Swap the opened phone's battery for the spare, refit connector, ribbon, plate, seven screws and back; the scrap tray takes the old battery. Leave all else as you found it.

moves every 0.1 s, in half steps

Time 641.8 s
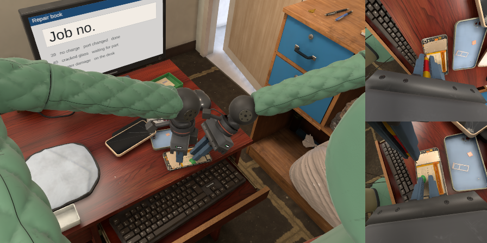C546 R514708412436574478467500594013e662611424 L503700403499600500513500599013e408586344

L500494497
hold
hold
L500500497
hold
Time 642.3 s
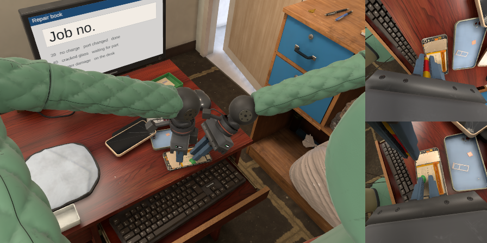C546 R514708412436574478467500594013e662611424 L503700403500600500513500599013e408586344

L501500498
L500500500
hold
hold
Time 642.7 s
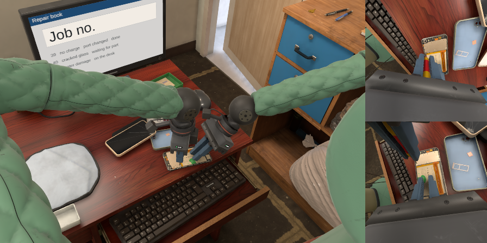C546 R514708412436574478467500594013e662611424 L503700403500600500513500599013e409586344

L500500497502500501500
hold
hold
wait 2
L500496497
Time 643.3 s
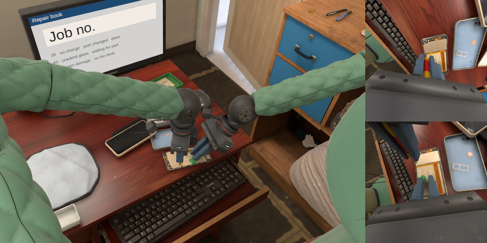C546 R514708412436574478467500594013e662611424 L503700403499600501513499599013e409586345

L498492496500500497500e500502500
L498492496
L500492497500500500500
hold
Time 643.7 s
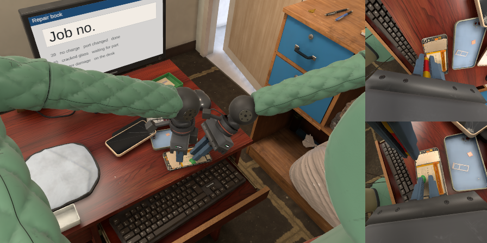C546 R514708412436574478467500594013e662611424 L503699403500600500513500599013e408585344

L500496497
hold
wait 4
L498500499
L498502499
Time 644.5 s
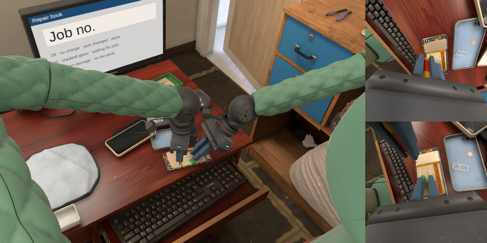C546 R514708412436574478467500594013e662611424 L503699403500600500513500599013e409585344

L498504499
L501502498
hold
L500498497
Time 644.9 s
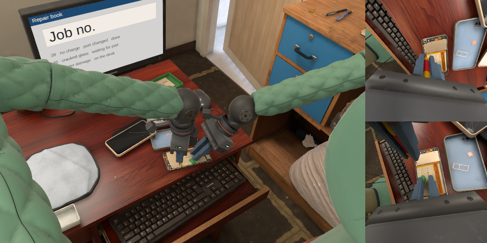C546 R514708412436574478467500594013e662611424 L503700403499600500513500599013e409585345

L500500497500502500500
hold
hold
L500496497
L500494497500500497500
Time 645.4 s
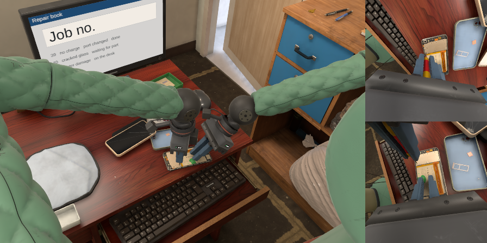C546 R514708412436574478467500594013e662611424 L503700403499600500513500599013e409585345

hold
hold
L501498496
L503500497500500503500
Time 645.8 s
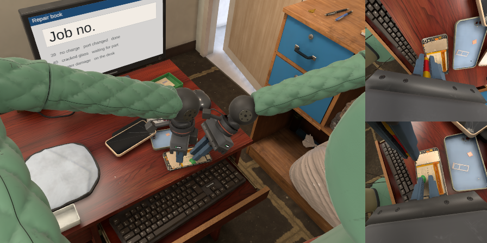C546 R514708412436574478467500594013e662611424 L503700403500600500513500599013e408586344

hold
L498500499
hold
hold
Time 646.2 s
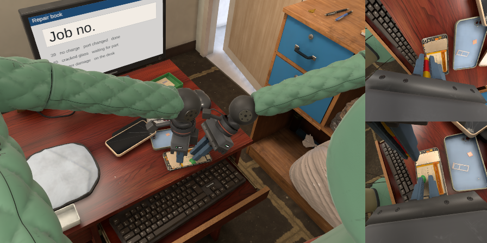C546 R514708412436574478467500594013e662611424 L504700403499600500513500599013e409585345

hold
L498502499500532500500
L498506499500566500500e506506505
L500506497500582500500
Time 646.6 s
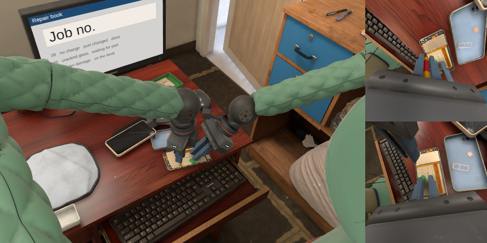C546 R514708412436574478467500594013e662611424 L503700403500600500535500594013e409585345

L500506497500578500500
L498506499500550500500e508504507
hold
hold
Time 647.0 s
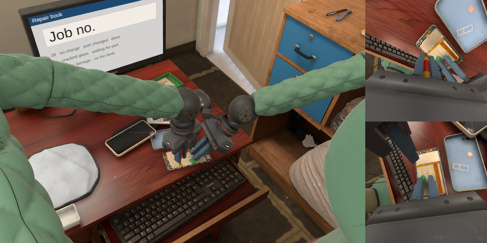C546 R514708412436574478467500594013e662611424 L504700403499600500566501575013e410584345

hold
hold
L500494497
L498484496504502501500
L495480490515504510500
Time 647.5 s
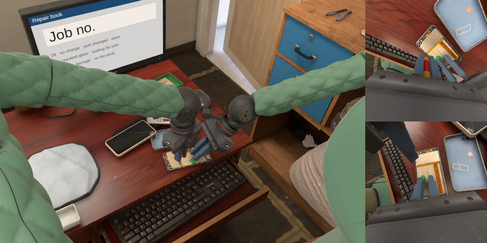C546 R514708412436574478467500594013e662611424 L503698403498600502567500574013e410583345

L487484481526506522500
L462490465538508533500
L435494449547508541500
L419502444547508541500
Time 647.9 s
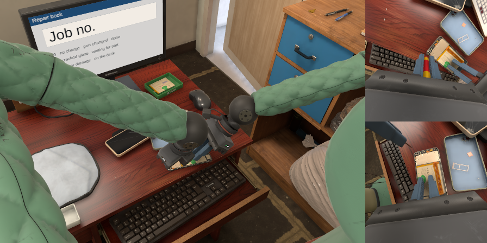C546 R514708412436574478467500594013e662611424 L494697395476592531572496570013e411573344

L415508445541508538500
L413514448540506537500e460556479
L413518448540506537500e430610458
L411528447543506542500e428646451
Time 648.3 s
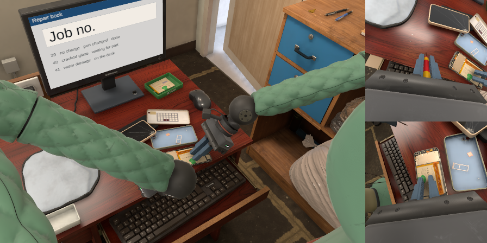C546 R514708412436574478467500594013e662611424 L476700385456570556576496564013e403582339

Re488504505 L421530450546506545500e449654456
L449530461543504542500e472650465
L477524478532502533500e488626474
L492514491517500520500e496574486
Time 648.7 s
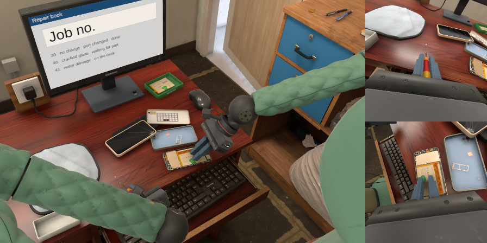C546 R514708412436574478467500594013e662611424 L467706378443540572579500562013e396610332

L495506496506500508500
hold
L500500497
hold
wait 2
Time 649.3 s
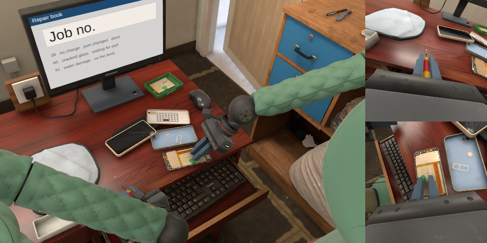C546 R514708412436574478467500594013e662611424 L466707378443538573579500562013e396613331

hold
hold
L498498499
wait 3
L497502500e495512490
L496506502e489522482
hold
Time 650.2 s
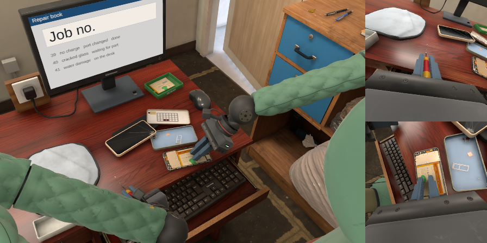C546 R514708412436574478467500594013e662611424 L466707379443538573579500562013e395616329

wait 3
L498500499
hold
hold
L495498503e492508488
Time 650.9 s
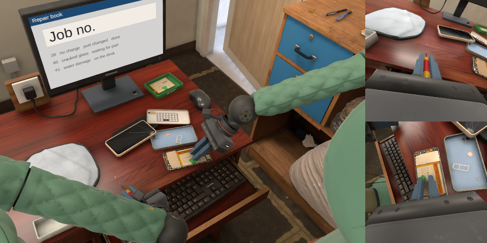C546 R514708412436574478467500594013e662611424 L466708379443537573579500562013e394616329

L493496508498500499500e484508481
Le489508485
L500496500
hold
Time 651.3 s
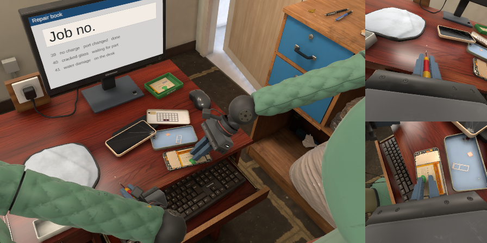C546 R514708412436574478467500594013e662611424 L465707380443538573579500562013e392618326

hold
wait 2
Le494508492
L500498497e492518485
hold
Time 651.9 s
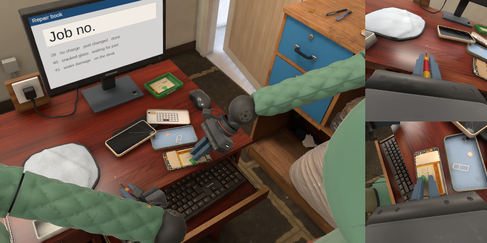C546 R514708412436574478467500594013e662611424 L465707380443538573579500562013e392620324

hold
hold
L500498497
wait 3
Le494512489
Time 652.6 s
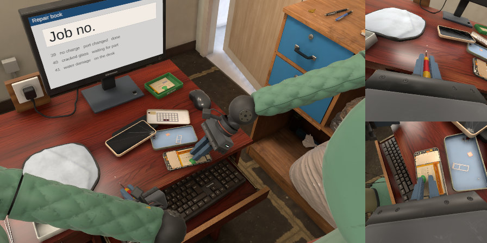C546 R514708412436574478467500594013e662611424 L465707380443538573579500562013e391620324

L498496499e489520480
L498498499e490520481
L497498500e492518482
Le490524478
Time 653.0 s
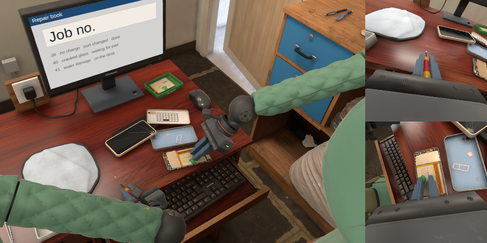C546 R514708412436574478467500594013e662611424 L465707380443538573579500562013e389624320

L498498499e488524477
L498498499e493522481
L497496500e492516482
Le495512488
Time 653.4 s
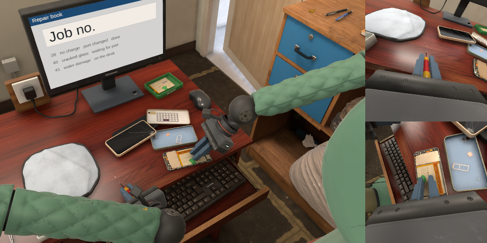C546 R514708412436574478467500594013e662611424 L465707380443538573579500562013e387628316

hold
hold
hold
hold
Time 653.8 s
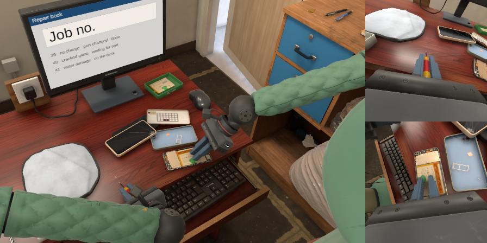C546 R514708412436574478467500594013e662611424 L464707380443538573579500562013e387629315

hold
hold
L501492498
L501486498
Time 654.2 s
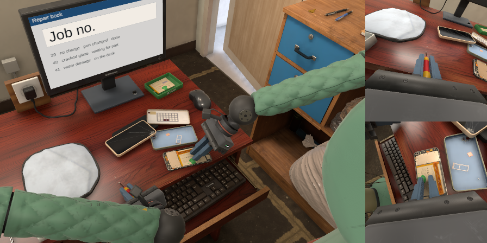C546 R514708412436574478467500594013e662611424 L465707380443538573579500562013e387629315

L498488499
L498494499
hold
hold
hold
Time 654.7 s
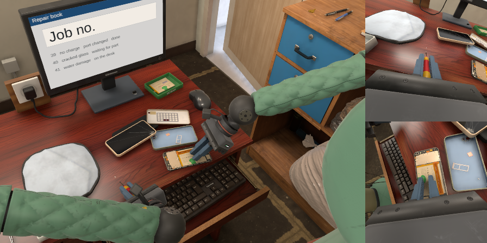C546 R514708412436574478467500594013e662611424 L465705380443538573579500562013e387628315

L500486503486498483500
L502474507473494464500
L501468511462486446500
L503472515453480435500e462464452
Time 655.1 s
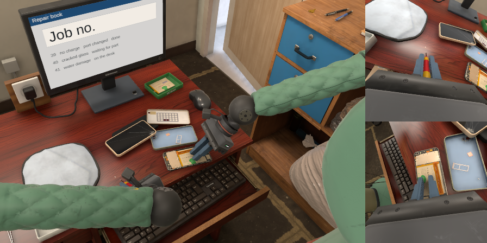C546 R514708412436574478467500594013e662611424 L465702382450561562575494566013e381624308

L504472522451474431500
L506474526451466431500
L509480526453458435500
L515482529454440440500
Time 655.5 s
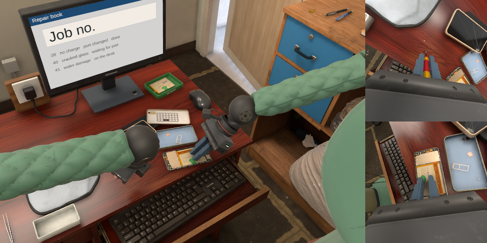C546 R514708412436574478467500594013e662611424 L466697388479595524551489585013e377621302

L522486530461422448500e522534524
L532490527475406465500
L539492523492400485500
L542494518498396496500
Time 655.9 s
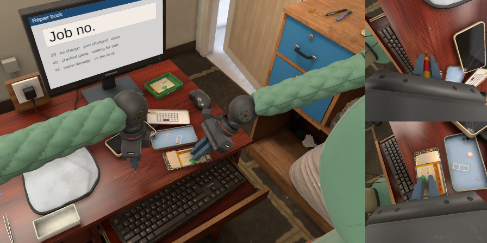C546 R514708412436574478467500594013e662611424 L472695394500600500488500599013e382628307

L544494519500390500500e534540534
L543496521500392500500e535536536
L544498522500394500500e538540535
L541500520500394500500e539544531
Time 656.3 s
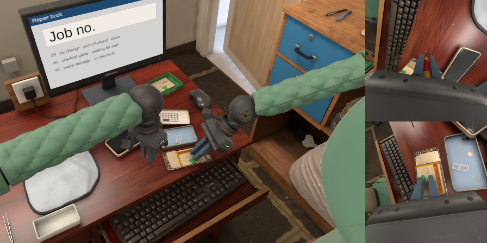C546 R514708412436574478467500594013e662611424 L480694398500600500426500568013e389636314

L540500518502392501500e540546530
L540502518502388501500e542548528
L538502517501388498500e543550524
L534504516501388498500e542552518
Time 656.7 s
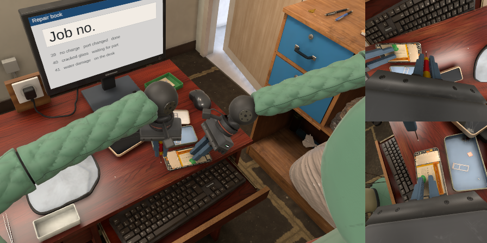C546 R514708412436574478467500594013e662611424 L489695403500600500400500494013e397646319

L528506514500392500500e541552514
L523506510502390501500e539552510
L518508507502388501500e537554503
L510508504500404500500e531550498
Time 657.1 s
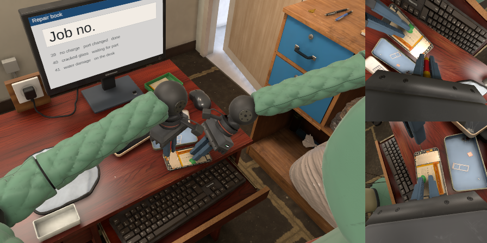C546 R514708412436574478467500594013e662611424 L495697406499600500444500417013e404657320

L504508501500430500500e522536496
L501504498502460501500
hold
hold
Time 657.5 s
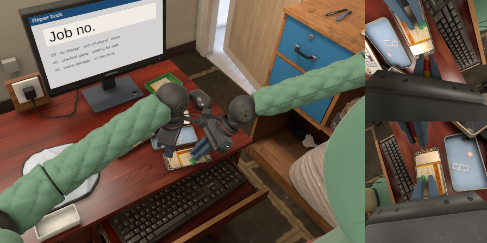C546 R514708412436574478467500594013e662611424 L496699406499600500475500403013e407661319

hold
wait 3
Le500496506
Le490472512
L501496498e480446520
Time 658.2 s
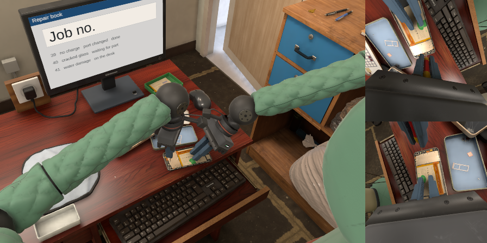C546 R514708412436574478467500594013e662611424 L496699406499600500474500403013e406659320

Le478434523
Le478430523
Le480430523
Le485434521
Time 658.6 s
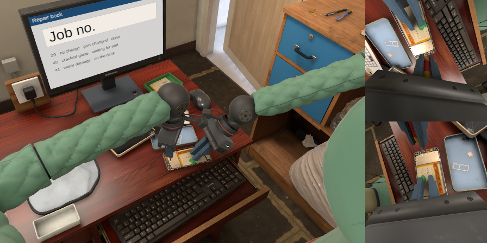C546 R514708412436574478467500594013e662611424 L496698406499600500474500403013e401644325

Le489434522
Le490430523
Le493430523
Le497434521
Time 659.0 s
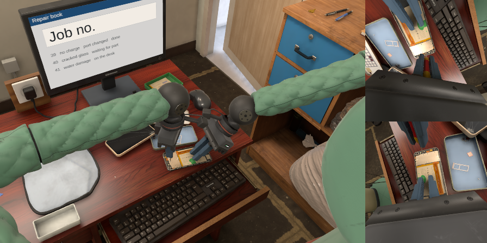C546 R514708412436574478467500594013e662611424 L496699406499600500474500403013e398629329

Le500428524
Le503428524
Le506430524
L500496497e509442521
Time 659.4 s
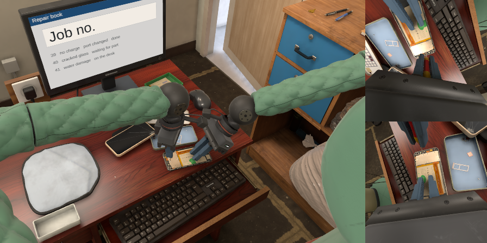C546 R514708412436574478467500594013e662611424 L496698406499600500474500403013e398613333

Le506474511
hold
hold
hold
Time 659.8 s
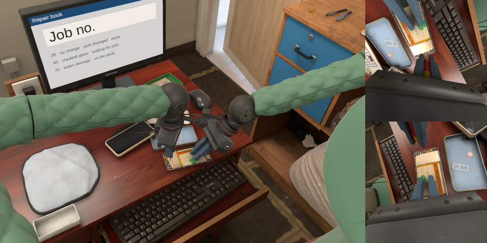C546 R514708412436574478467500594013e662611424 L496698406499600500474500403013e398609334

hold
hold
L500500497500500497500
hold
L498502499
